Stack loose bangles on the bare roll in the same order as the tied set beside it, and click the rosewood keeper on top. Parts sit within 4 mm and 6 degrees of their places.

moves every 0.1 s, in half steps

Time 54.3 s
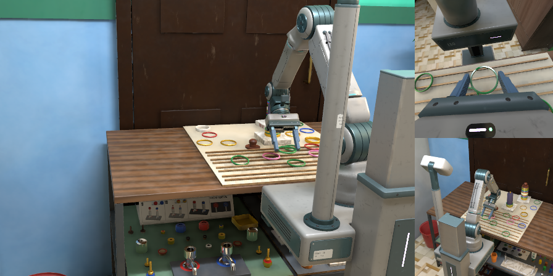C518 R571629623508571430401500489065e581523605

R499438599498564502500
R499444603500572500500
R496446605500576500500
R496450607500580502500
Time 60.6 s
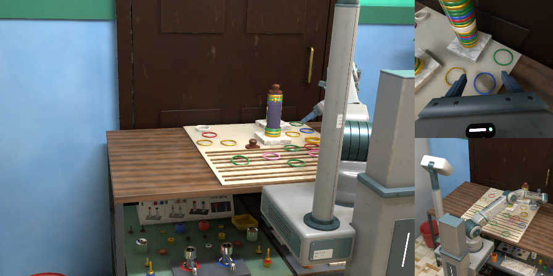C518 R613639743442571541558500581080e616569641

hold
hold
R500500500
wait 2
R498514498
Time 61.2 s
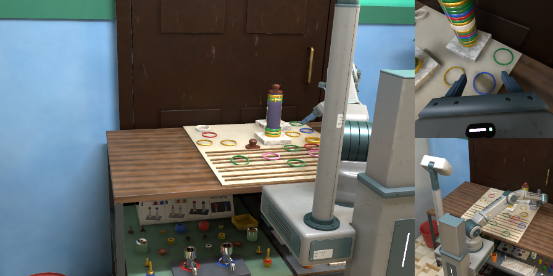C518 R613640743443571542558500581080e616570641

R498528498
R498540498
R500540500
R500532500
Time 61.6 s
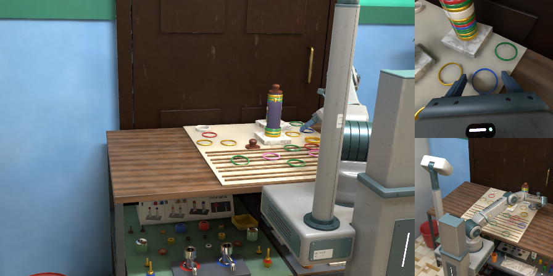C518 R613648743443571541558500581080e617573642

R500522500
R500512500
R500504500
hold
hold
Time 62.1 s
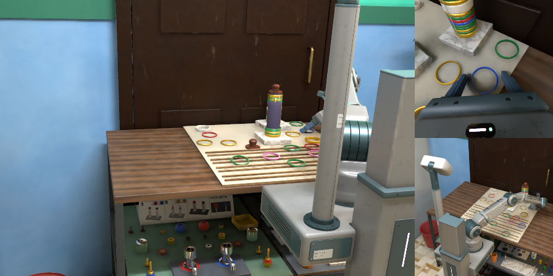C518 R613649743442570541558500581080e617574642

R500502500500500500480
hold
hold
hold
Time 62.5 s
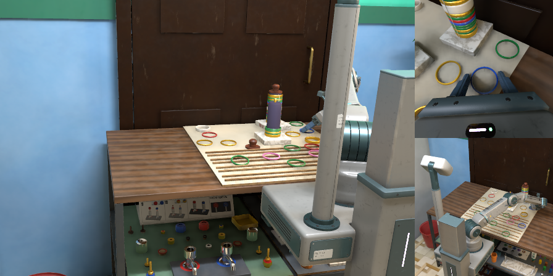C518 R612649743442570541558500581065e617575642

R500494500
R500478500500500498492
R493450495500496498500
R481424482500488500500
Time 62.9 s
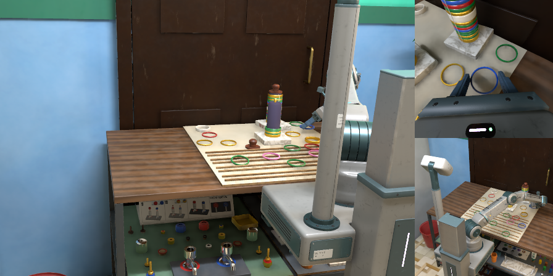C518 R612643742442571540557500582065e617571641

R467410470500478500500
R454408460498468500500
R445414454498458500500
R442420449500452500500
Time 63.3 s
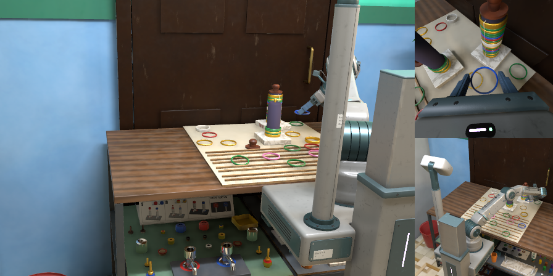C518 R602624734434571525535500594065e614561638

R440424447500450500500
R435426442500448500500e476488498
R431432440498450500500
R429438439498452500500
